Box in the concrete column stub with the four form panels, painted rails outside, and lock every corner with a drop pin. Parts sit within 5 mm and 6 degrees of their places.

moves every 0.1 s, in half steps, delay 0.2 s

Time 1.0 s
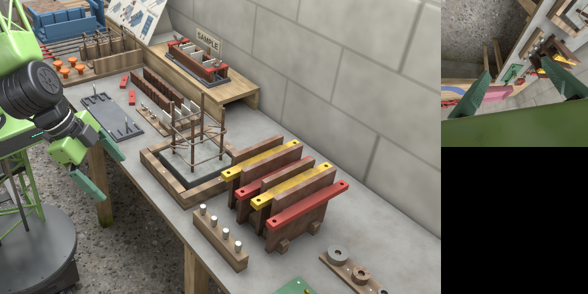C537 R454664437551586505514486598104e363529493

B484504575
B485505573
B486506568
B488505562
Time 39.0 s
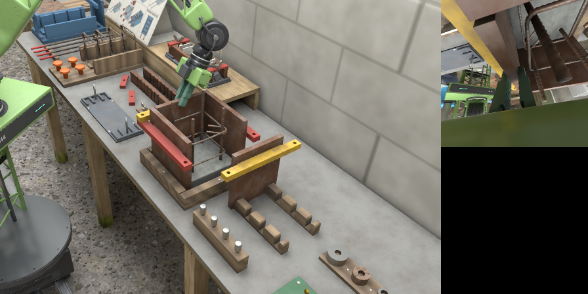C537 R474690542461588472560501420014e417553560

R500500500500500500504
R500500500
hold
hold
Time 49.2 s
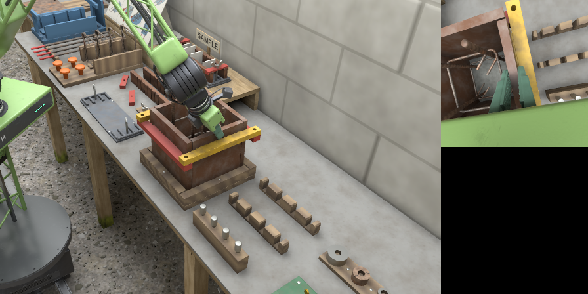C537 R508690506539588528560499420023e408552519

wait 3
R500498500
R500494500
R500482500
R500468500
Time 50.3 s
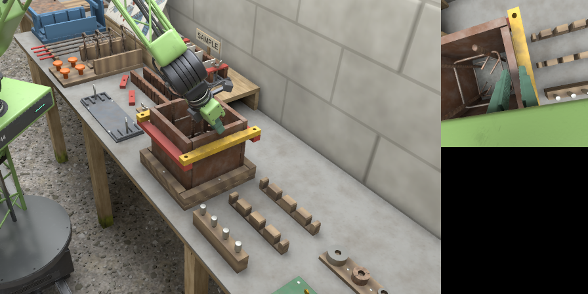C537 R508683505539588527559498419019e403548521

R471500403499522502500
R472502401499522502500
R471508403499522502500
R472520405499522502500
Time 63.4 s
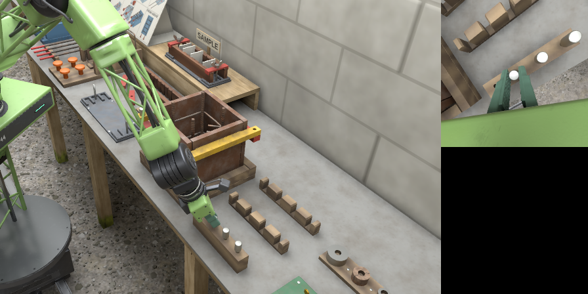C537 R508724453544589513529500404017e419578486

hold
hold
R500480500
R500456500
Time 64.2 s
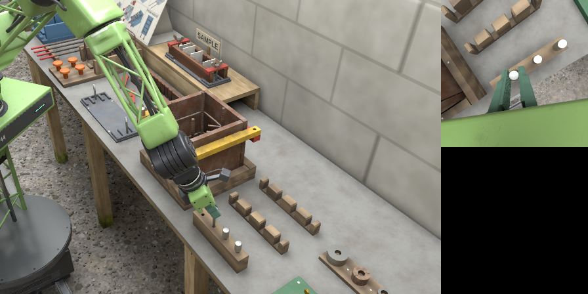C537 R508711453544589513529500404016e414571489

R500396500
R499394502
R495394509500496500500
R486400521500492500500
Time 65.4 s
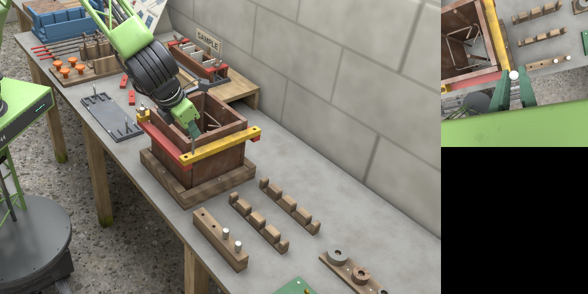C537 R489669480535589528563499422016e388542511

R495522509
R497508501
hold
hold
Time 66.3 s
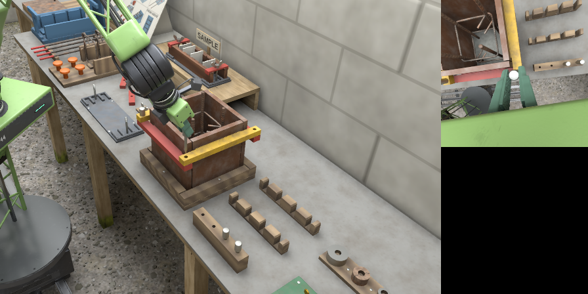C537 R487673484534589530567500425016e389543511

R500522500
R499522502
R499524502
R500528500
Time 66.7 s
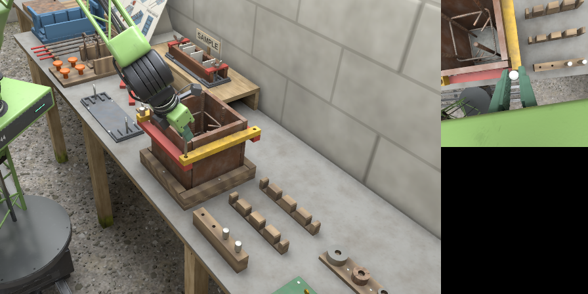C537 R487677484534589529567499425016e391544510

R500532500
R500538500
R498540499497500501500
R498536499
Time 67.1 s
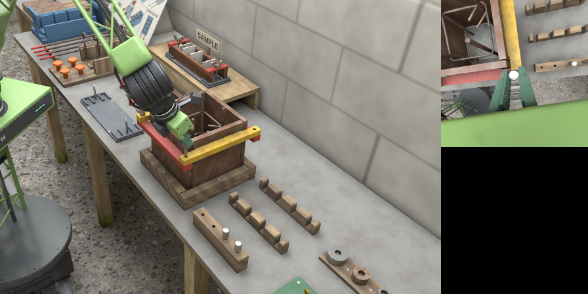C537 R487684484534589529567499425016e395547508

R500526500500500500500
R500514500
hold
hold
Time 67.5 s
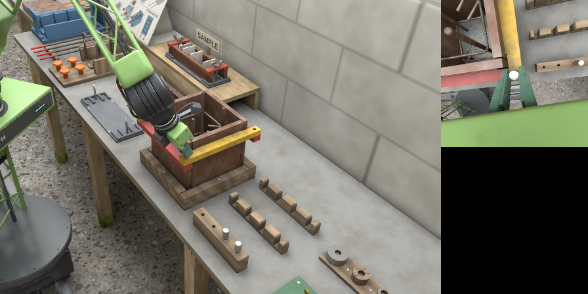C537 R486691484534590529567499425016e398550506

R500500500500500500510
R500500500500500500506
hold
hold
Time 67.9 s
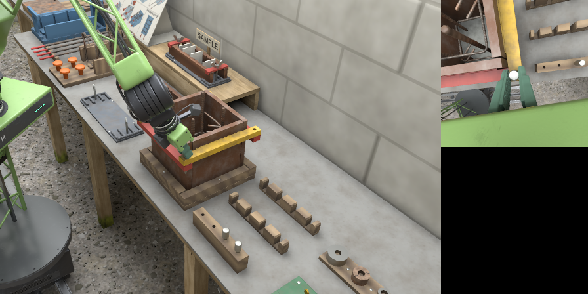C537 R486691484534590529567499425023e398550506

hold
hold
R500482500
R501466498
R505454493500504500500
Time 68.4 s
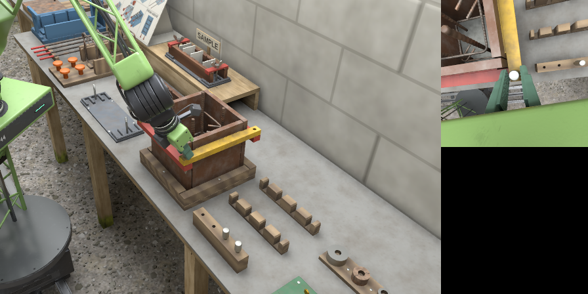C537 R487690484534590529567499425022e397549506

R511458481500508500500
R525472454500518500500
R541490428501530498500
R549502416503536499500
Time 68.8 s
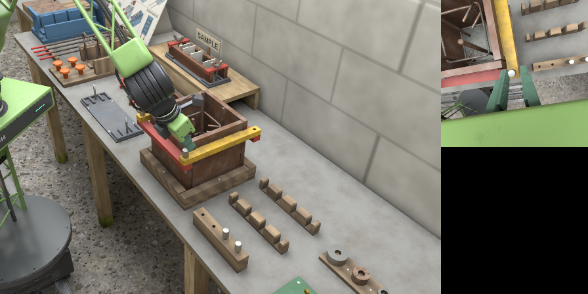C537 R489681479536590526561499421022e394547507

R547502415501536498513
R548506413500536500500
R547514415500536500500
R544534418501534498500
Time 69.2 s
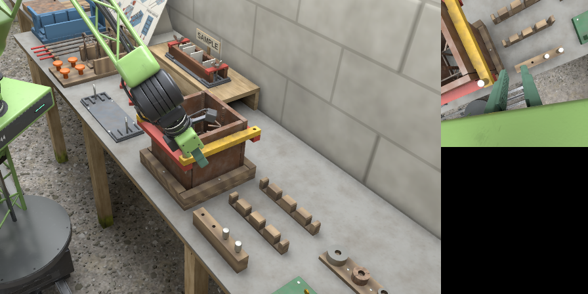C537 R500682460542589517538500407035e398553500

R540552425499530497500
R532576439499524497500
R523590459499518497500
R510594478498510499500
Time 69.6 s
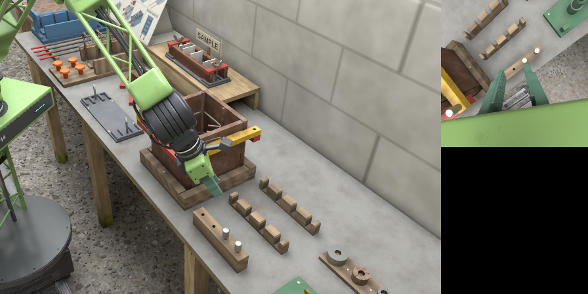C537 R509692445545589508517500401035e406563491

R505588493500504500500
R501566498500502500500
R500544500
R500518500
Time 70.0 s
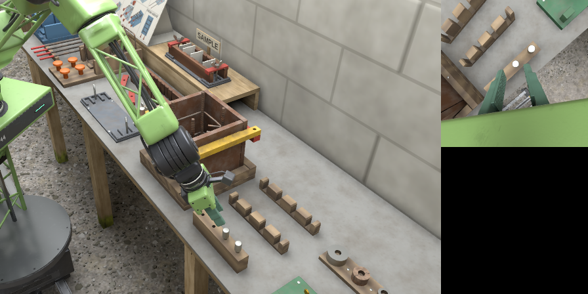C537 R510711442546589506512500401035e414573485

hold
hold
R499500502
R502504501
R506514500
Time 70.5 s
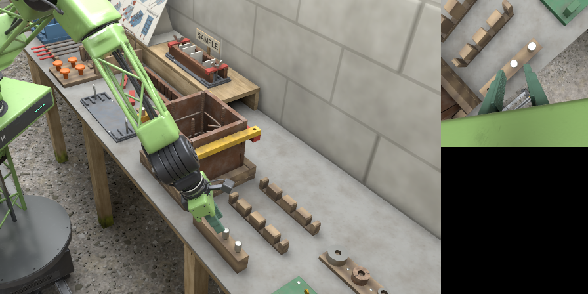C537 R510713442546589505511500401035e415575485

R512526502
R518534502
R518536502
R516532502
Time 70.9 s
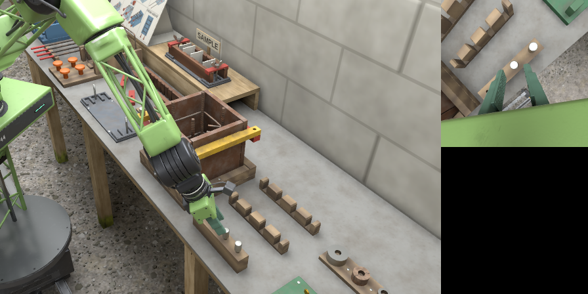C537 R512717442546589505511500401035e418578484

R513526500
R506512500
R502504501
hold
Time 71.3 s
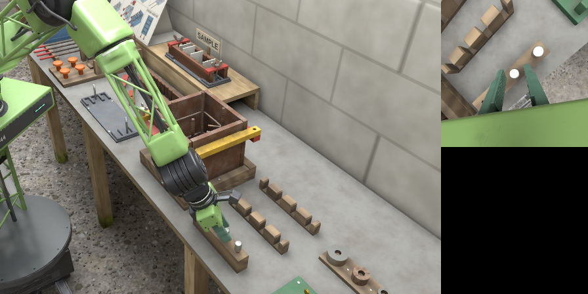C537 R516724442546589505511500401035e421583483

R500500500500500500465
hold
hold
hold
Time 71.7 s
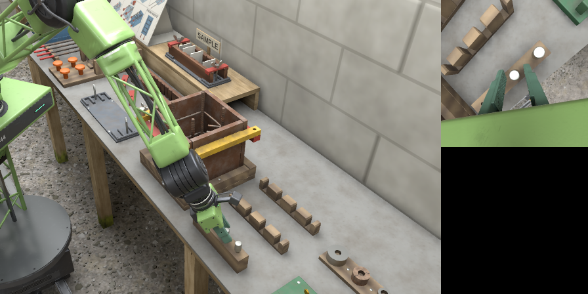C537 R516724442546589505511500401026e421583483

hold
hold
hold
hold
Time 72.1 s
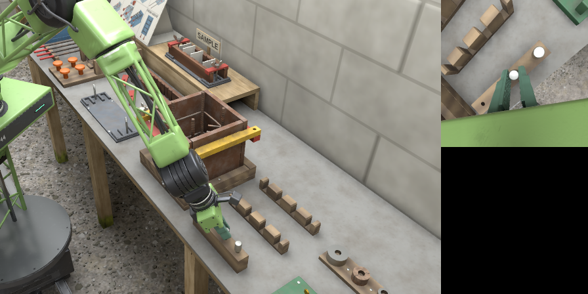C537 R516723442546589505511500401016e421583483

R500482500
R500460500
R500438500
R500426500
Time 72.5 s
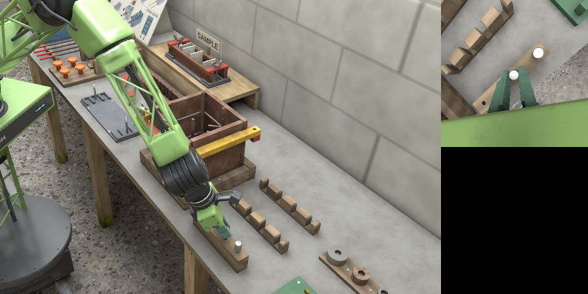C537 R516720442546589505511500401016e420580484

R500414500
R500406500
R500402500
R500398500
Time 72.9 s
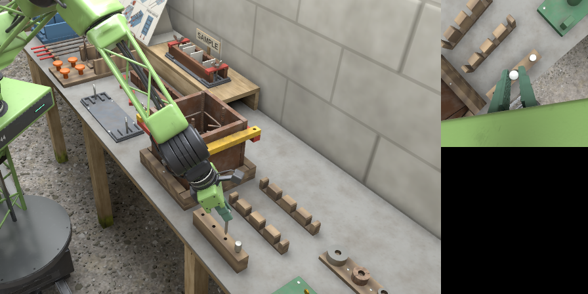C537 R516701442546589505511500401016e413571489

R504396508
R507400522500504500500
R514414545500508500500
R519432566500510500500
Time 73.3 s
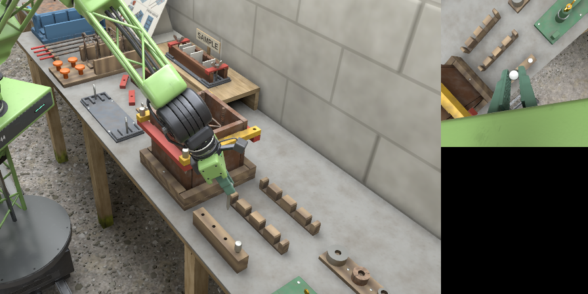C537 R516679444546589505510500401016e406561495

R524458583500514500500
R528478593500516500500
R529492597500516500500
R528498599500516500500
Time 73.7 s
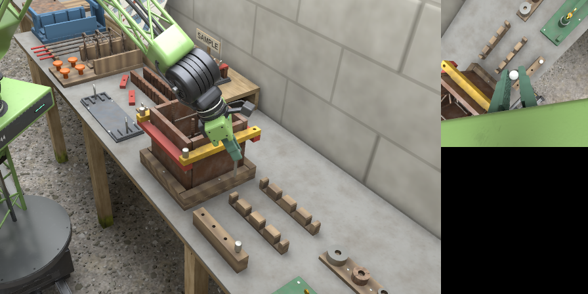C537 R521669462546589500500500400016e404553508

R526500599500516500500
R526502599500516500500
R529500597502516501500
R527498597502516501500
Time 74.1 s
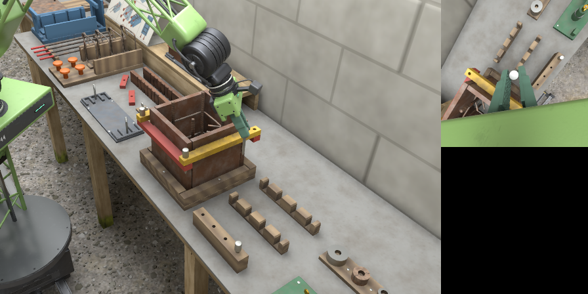C537 R527669483546589494488500401016e407551522

R527500597500516500500
R526500599500516500500
R526500594500516500500
R524504581500514500500
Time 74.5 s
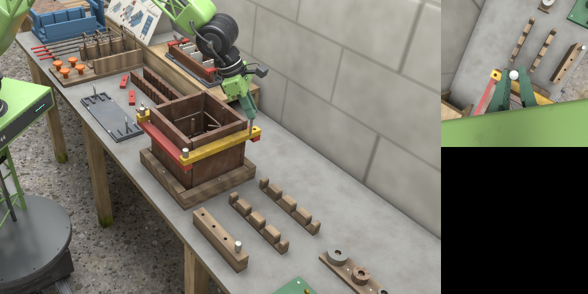C537 R532669505544589489476500403016e410550535

R515514552500508500500
R508524526500504500500
R501518509
hold
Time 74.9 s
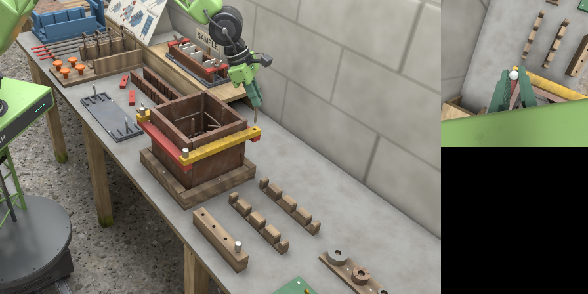C537 R536672517543589485469500405016e413551542

hold
hold
hold
hold
R500508500502500501500
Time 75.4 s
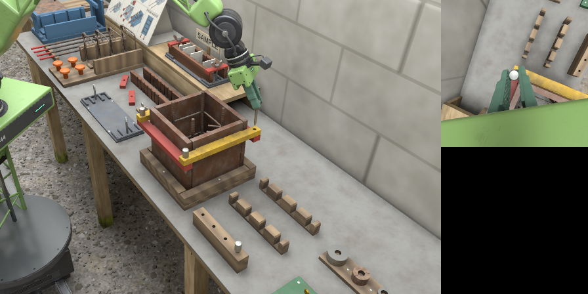C537 R536673518543589486469500405016e413552543

R500518500503502499500
R501522498
R500520500
R500522500
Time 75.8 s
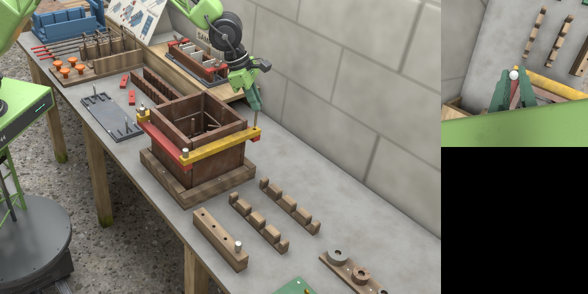C537 R536676517544589486468501405016e415553542

R499526502
R499528502
R500530500
R500536500
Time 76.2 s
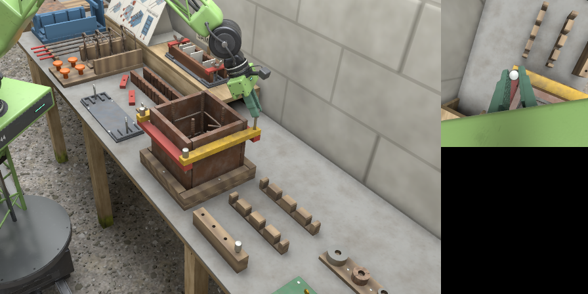C537 R536681518544589486468501405016e417555542

R500542500
R500536500
R500524500
R499510502
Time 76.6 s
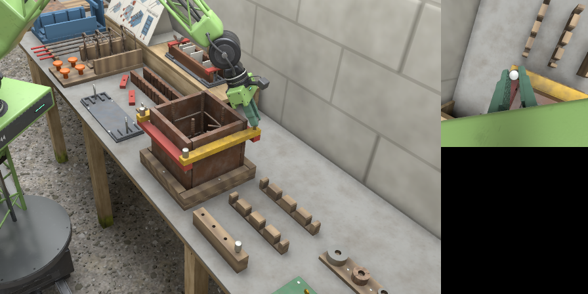C537 R536689518544589486468501405016e421558541

R500504500
hold
R500500500
R500500500500500500510
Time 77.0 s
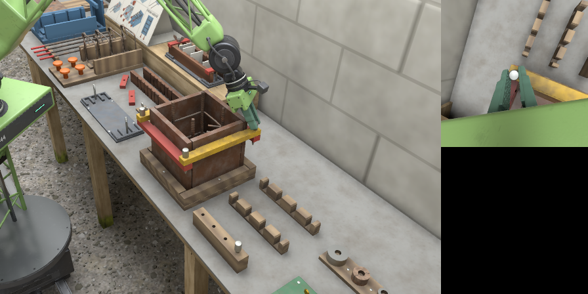C537 R536691518544589486468501405016e422559541

R500500500500500500506
hold
hold
hold
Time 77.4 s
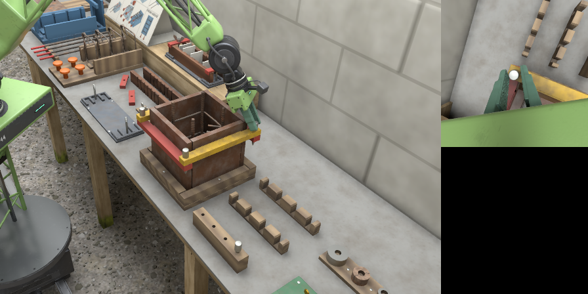C537 R536691518544589486468501405027e422559541

hold
hold
hold
R500482500
R501464498
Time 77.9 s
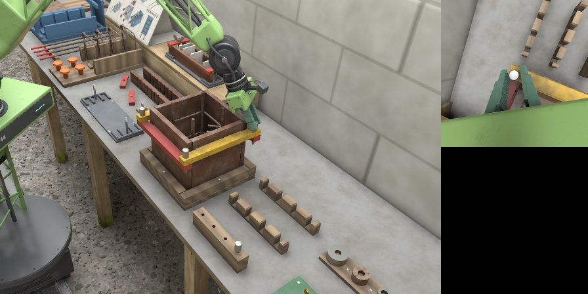C537 R536691518544589486468501405023e422559541

R497454490500498500500
R492458474
R487472440500494500500
R480490412500492500500
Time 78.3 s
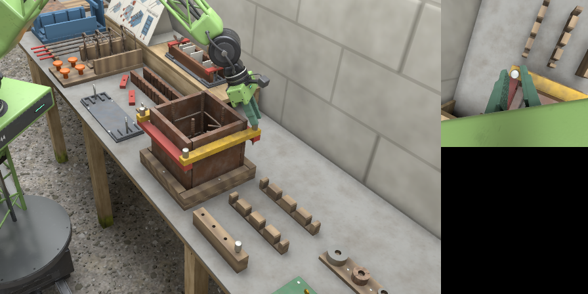C537 R535683516544589486469501405023e417555540

R479502397500492500500
R478500396500492500513
R478500396500490500500
R478500396500490500500
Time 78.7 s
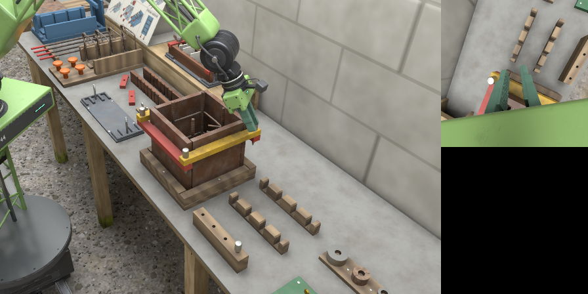C537 R532681497544589489474501403023e414555528

R477500398498492499500
R477500398498492499500
R478500396500492500500
R478502396500492500500
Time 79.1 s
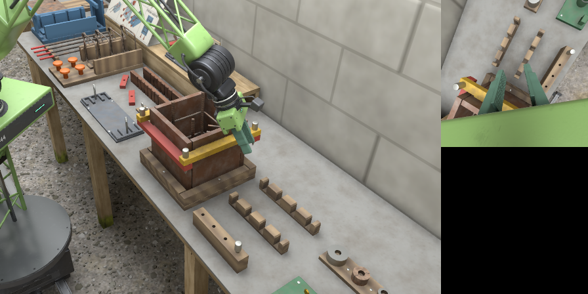C537 R527681475545589492481500402036e412557514

R477506398499490497500
R478516401499490497500
R481534406500492500500
R482552415500494500500
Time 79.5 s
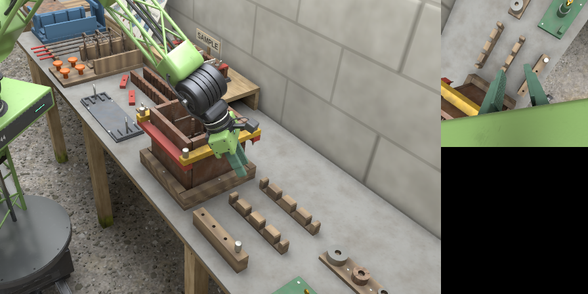C537 R522682452547588495488501401036e410561500

R484572431500494500500
R489586447498496499500
R494592468
R495588483
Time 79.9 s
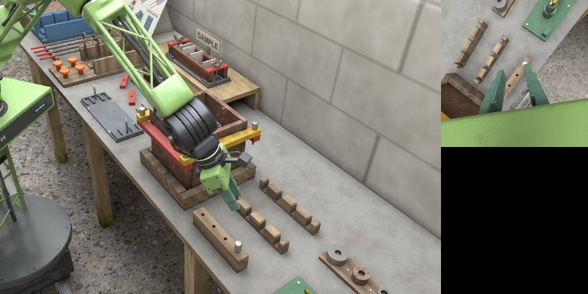C537 R519695435547588497493501400036e413571488

R498568493500500500500
R500546500
R499520502
hold
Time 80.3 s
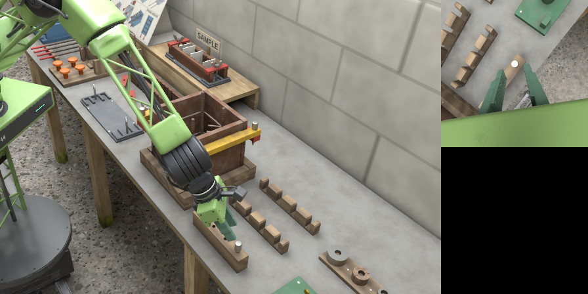C537 R518712431547588497494500400036e418579483

R500500500
hold
R502502501
R506512500
R513524498
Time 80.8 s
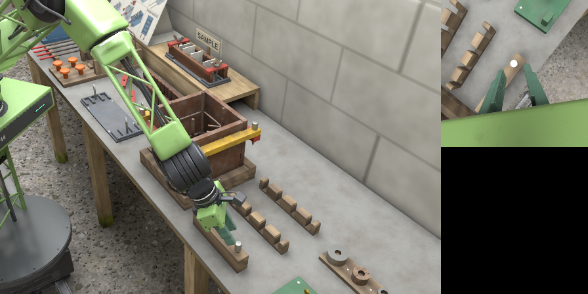C537 R518713432547588497494500400036e418580482

R518534498
R520536499
R517534500
R513526498500498500500
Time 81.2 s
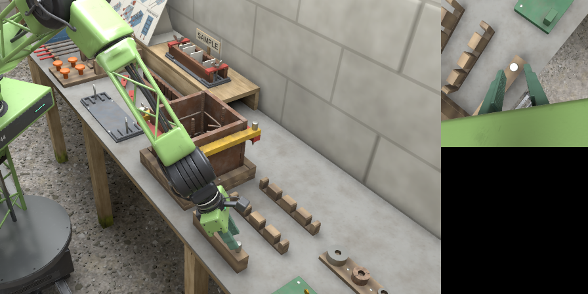C537 R521719431547588497494500400036e422585481

R507512498
hold
hold
R500498500500500500464
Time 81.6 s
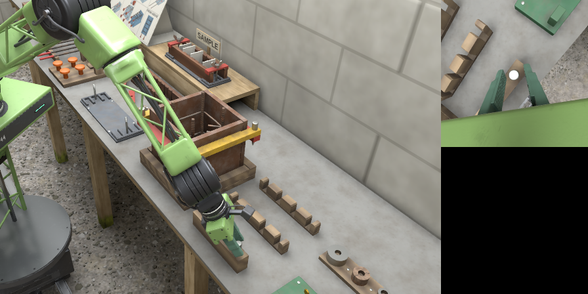C537 R524724431547588498495500400036e424588480

R500500500
hold
hold
hold
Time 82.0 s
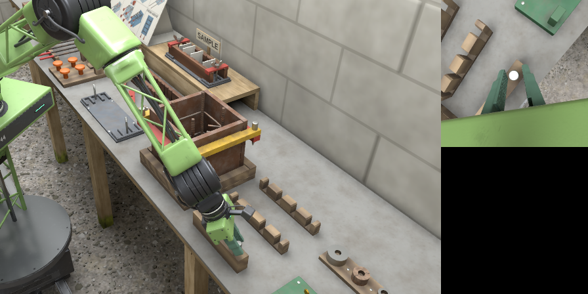C537 R524723431547588498495500400018e424588480

hold
hold
hold
R500480500
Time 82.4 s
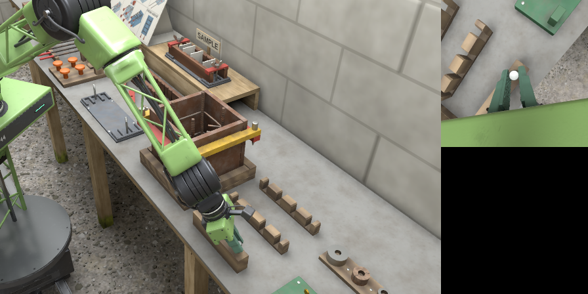C537 R524723431547588498495500400016e424588480

R500456500
R500432500
R500422500
R499408502
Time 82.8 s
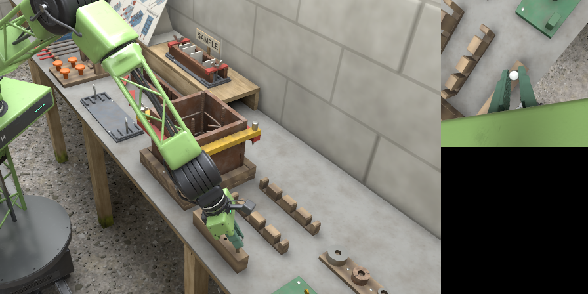C537 R524715431547588498495500400016e422584482

R500400500
R500394500
R500390500
R499390502
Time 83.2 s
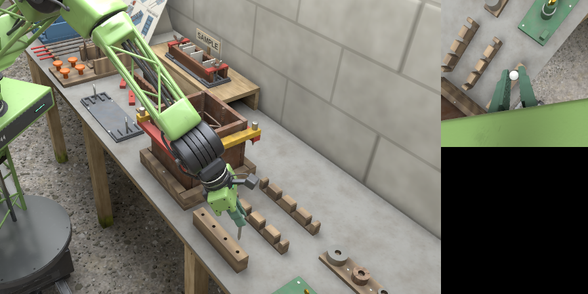C537 R524694431547588498495500400016e415573487

R500390506
R498394518500496500500
R494398536500490500500
R492412559500484500500
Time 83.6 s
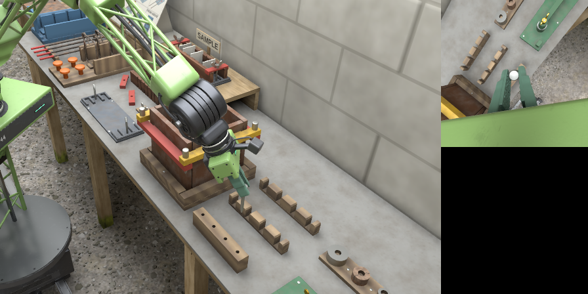C537 R523670433547588498496500400016e408563493

R491428580500478500500
R487450597500474500500
R483470607500472500500
R484486611502470501500
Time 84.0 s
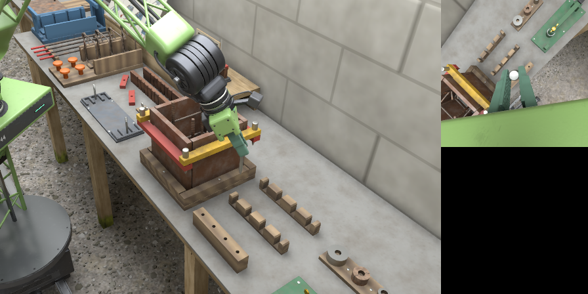C537 R521654450546588505511500401016e401553503

R483496613502468501500
R481500612500468500500
R480500614500470500500
R480500614501470503500
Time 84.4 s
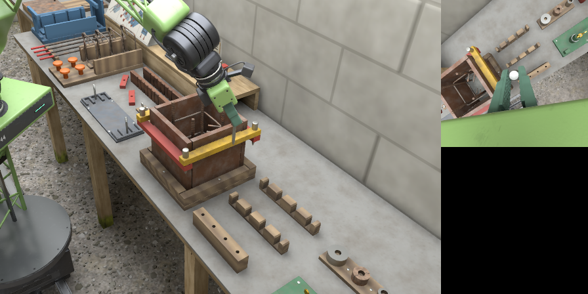C537 R516652474544588515533499406016e396546513

R481500612501468503500
R481500612500468500500
R481500612500470500500
R481500612502470501500
